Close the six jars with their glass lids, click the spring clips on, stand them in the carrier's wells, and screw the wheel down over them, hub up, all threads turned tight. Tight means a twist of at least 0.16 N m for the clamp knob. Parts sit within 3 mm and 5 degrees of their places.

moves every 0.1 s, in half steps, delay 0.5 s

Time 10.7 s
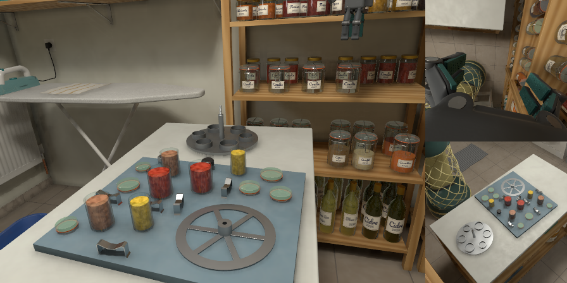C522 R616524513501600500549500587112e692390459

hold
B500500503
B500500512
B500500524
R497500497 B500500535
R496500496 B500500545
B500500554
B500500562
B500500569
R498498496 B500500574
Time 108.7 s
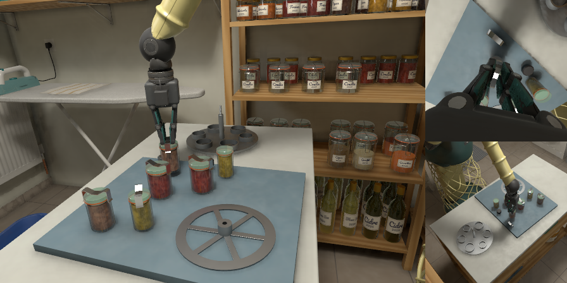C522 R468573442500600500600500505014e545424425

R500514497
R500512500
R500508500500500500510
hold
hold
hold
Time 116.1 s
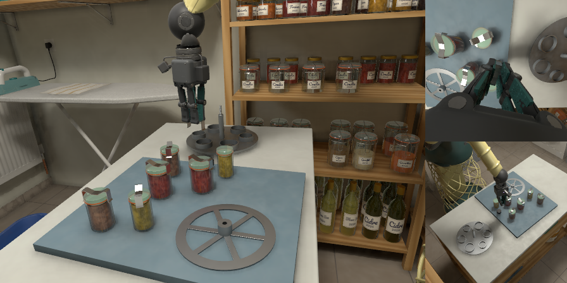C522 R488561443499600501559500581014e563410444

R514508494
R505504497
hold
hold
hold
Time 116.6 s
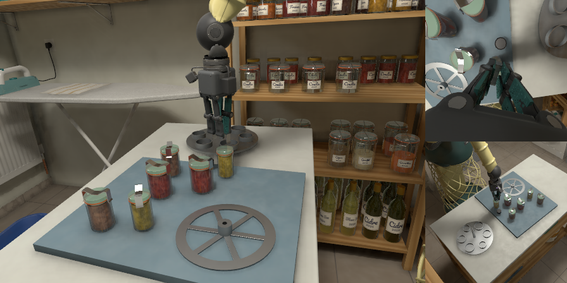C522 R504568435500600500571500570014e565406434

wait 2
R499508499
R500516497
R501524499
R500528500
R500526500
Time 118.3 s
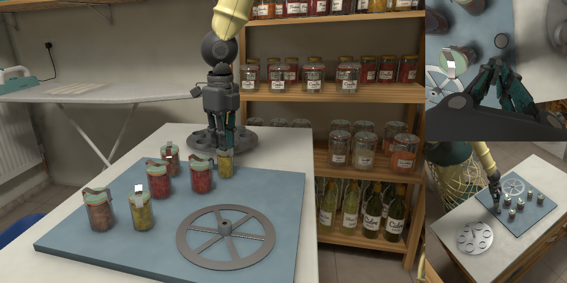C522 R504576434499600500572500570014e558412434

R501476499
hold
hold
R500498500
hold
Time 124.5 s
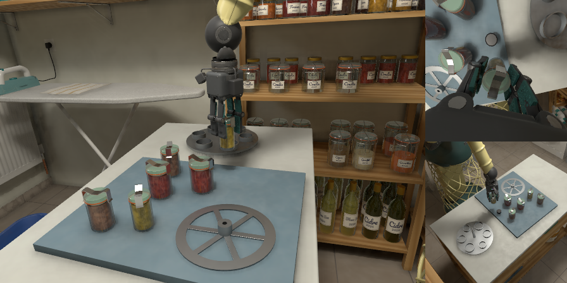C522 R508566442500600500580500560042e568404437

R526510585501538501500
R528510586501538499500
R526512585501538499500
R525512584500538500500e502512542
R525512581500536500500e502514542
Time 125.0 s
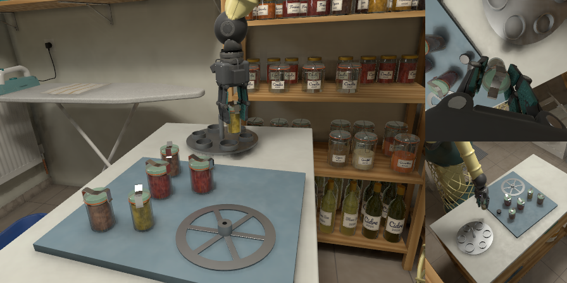C522 R515567464500600499596500528042e571404446

R524514575503534500500e499516537
R522516562503530500500e496516529
R516514549500522500500e494514522
R511510536500516500500e494514516
R507508525503512500500e495510512
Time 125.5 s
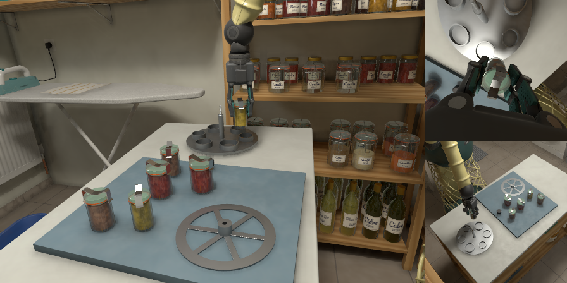C522 R522570487500600499600500492042e572407458

R505506512e496506507
R503502503500502500500e497504503
hold
R500498500
hold
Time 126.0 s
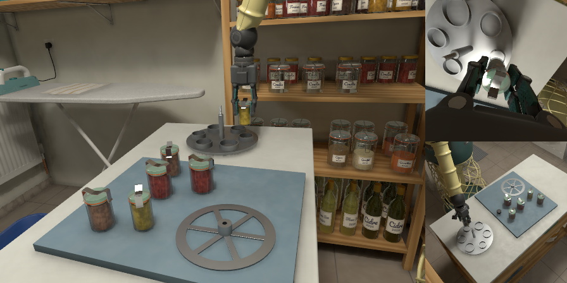C522 R526575500500600500596500472042e571411464

hold
hold
hold
hold
R500496497
hold
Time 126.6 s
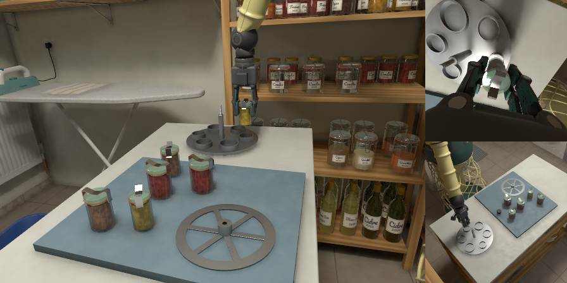C522 R526575501500600500596500471042e571411465

hold
R501498499
hold
R501500499
R501508499
R501520496
R501534496
R501544499
R501540499
R500528500
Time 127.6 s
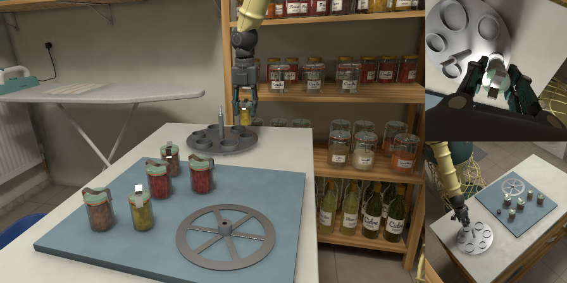C522 R526576501500600500596500471042e570412465

R500518497
R500516497
R501512499
R501508499
hold
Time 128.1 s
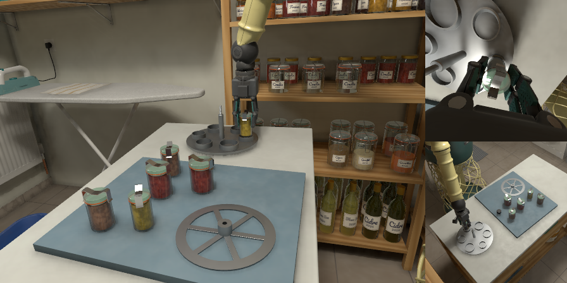C522 R527586500500600500596499471042e565418469

hold
R500506500500500500511
hold
hold
R501500499
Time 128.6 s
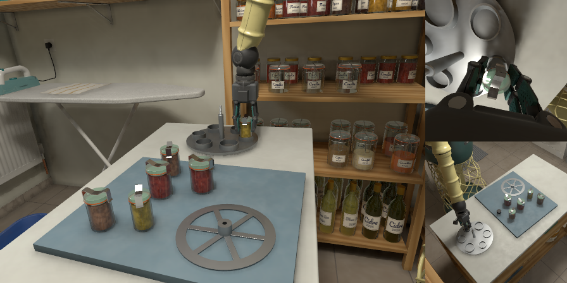C522 R527589500500600500596500472042e563420470

R501496499
R501492499
R500482500
R500468500
R500450497
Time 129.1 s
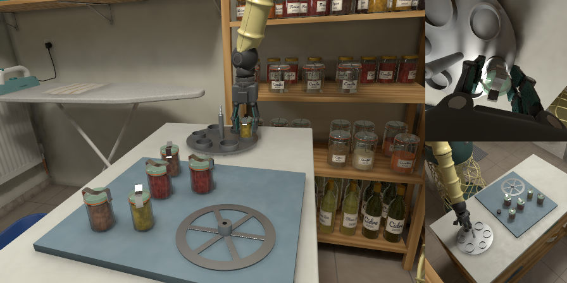C522 R526590500500600500596500472053e563421470

R498434493
R496426486500496500500
R493422478500490500500
R485430465500484500517e536456460
R479444452500480500500e526466462
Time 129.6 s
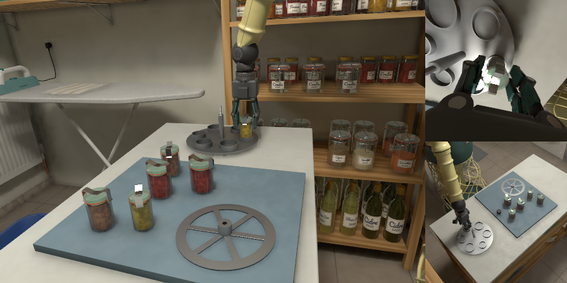C522 R526583500500600500596500471053e566416467

R472464438500474497500e510478461
R466482424500468497500
R461496417500464500500
R462504413499462501500
R462508410500462500500
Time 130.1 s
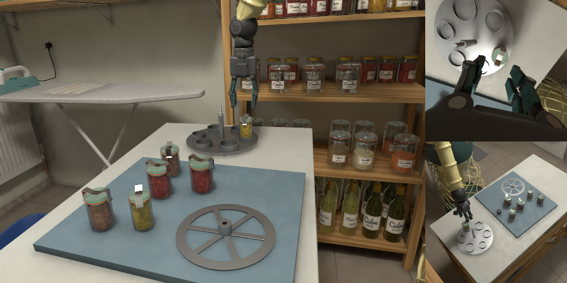C522 R523564493499600500598501482068e576404456

R462510410500462500500
R461510409500462500500
R461510412497462500500
R462508413497462500500
R462508413499464501500
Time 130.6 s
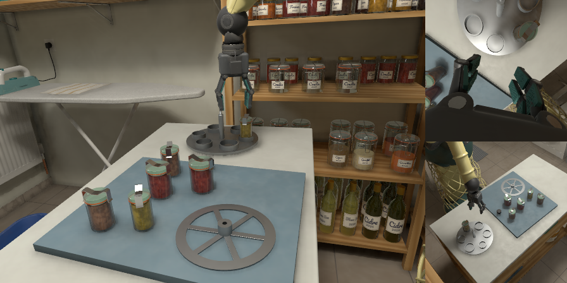C522 R513563470500600501599500516070e572403445

R462510410499462501500e477514474
R461510412500462500500e476516479
R463510416500464500500e476518476
R466512421499466501500e476518476
R469512430499470501500
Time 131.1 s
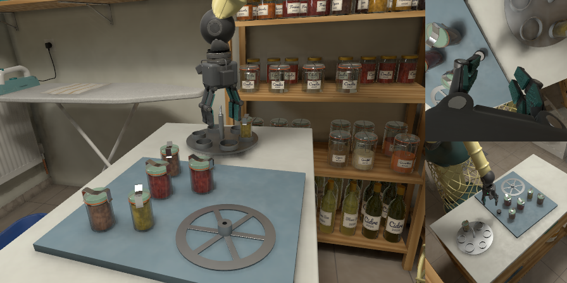C522 R503565446500600500587500550070e566406436

R477512442499476501500
R482512457499482501500
R487512472499488499500
R493510483499494499500
R497506492
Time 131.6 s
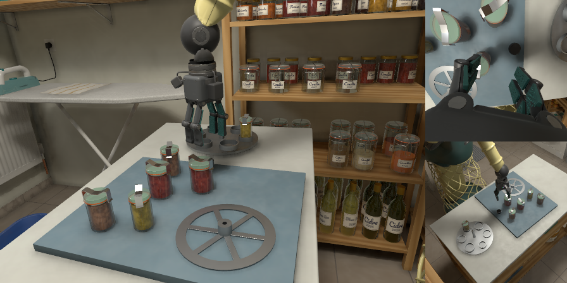C522 R493569424500600501565499576070e559410428

hold
hold
hold
hold
R500500500
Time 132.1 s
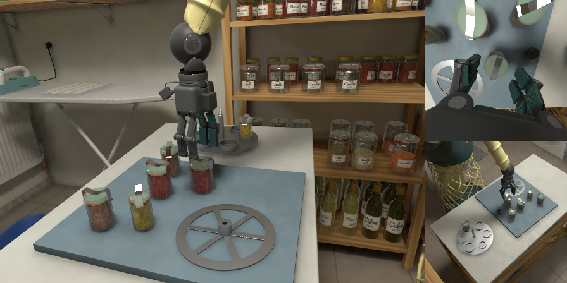C522 R490572416501600500557500582070e556413425

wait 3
R501508501
R501522501
R500544500
R500560500
R500558500
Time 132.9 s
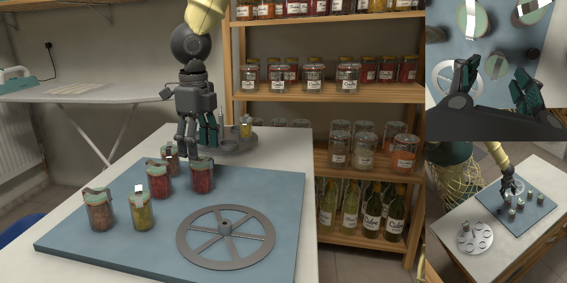C522 R490572417500600500557500582070e555413426

R501546501
R501528501
R500514500
hold
hold
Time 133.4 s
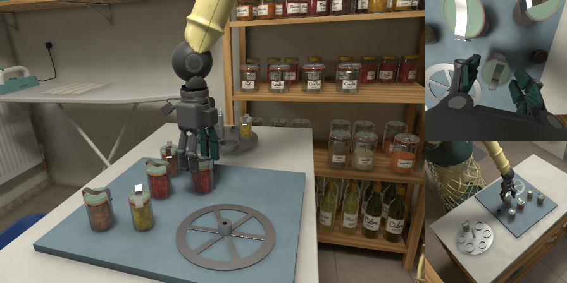C522 R490583417501600500557500582070e548421425

R501500499501498501477
hold
R500500500500500500500
hold
hold
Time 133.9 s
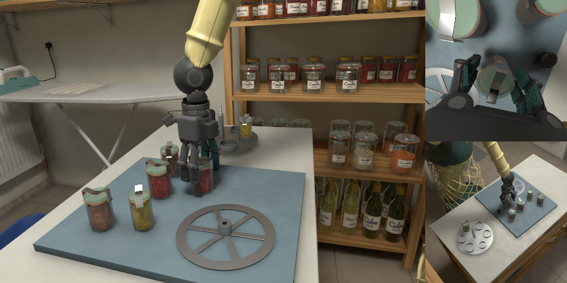C522 R490588417500600500557500582070e546424424

hold
R501498499
hold
hold
R500494500
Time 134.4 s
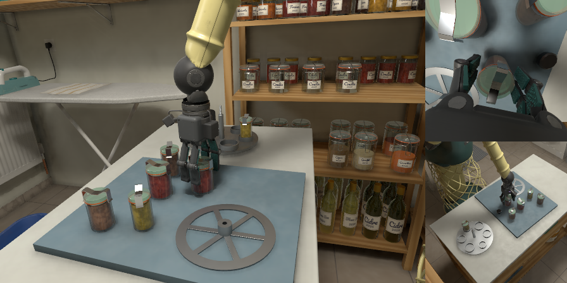C522 R490588417500600500557500582070e546424424

R500488500
R501474499
R501460499
R503442503500502500500
R503434508500504500500
R505432518500510500500e542458519
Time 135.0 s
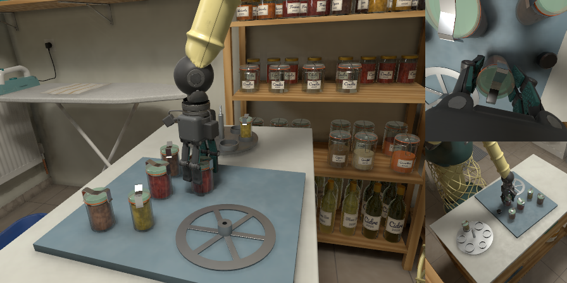C522 R490587417500600500557500582057e547423424

R507436528500516500500e542462522
R511450539500520500500e537468519
R516466549500526500500e529476515
R519482557500532500500
R519494565500534500500
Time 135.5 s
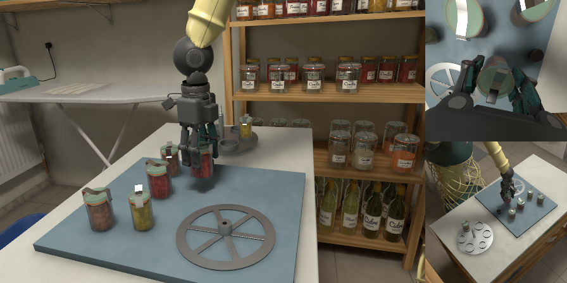C522 R491574418500600500559500581057e556413426

R520502568500536500500
R521506570500536500500
R522508568501536499500
R521506567501536499500
R520506568500536500500
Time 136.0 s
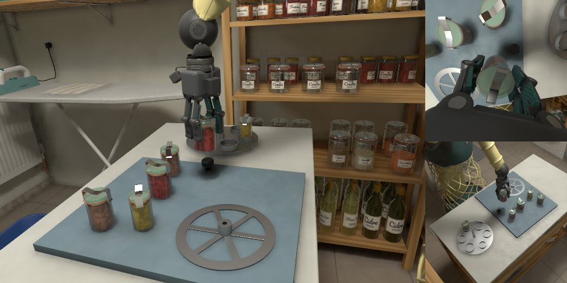C522 R494565431500600500577500564057e563408432

R521506570500536500500
R522508568500538500500
R521508567501538501500
R521506567503536500500
R521506567501534499500
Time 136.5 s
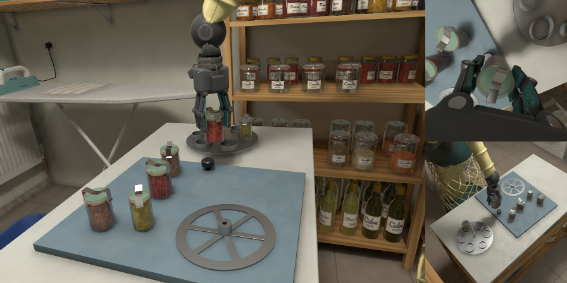C522 R500567450500600500594500534057e563408438

R521510564500534500500
R519512560500532500500
R516512552500526500500e497512527
R511510539500520500500e496510523
R510508528503516500500e495508514
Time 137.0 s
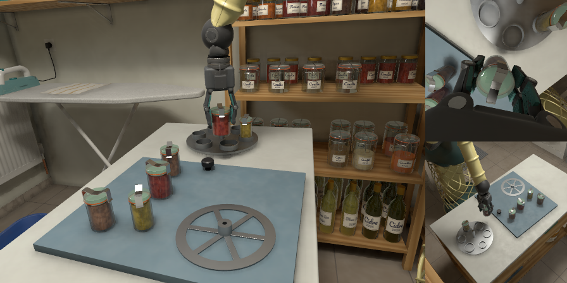C522 R506570469500600500600500499057e563410444

R507506517503510500500e496506507
R505504507500506500500e497506503
R503500503
R501498501
hold
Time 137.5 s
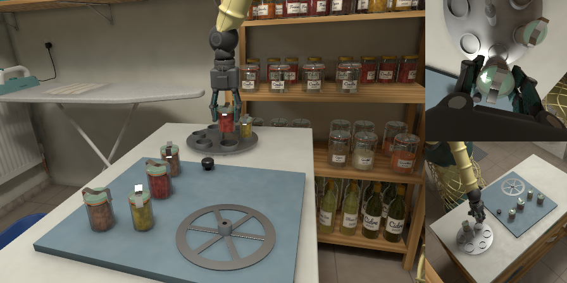C522 R510574483500600499597500474057e562413451

hold
hold
hold
R501508499
R500520500
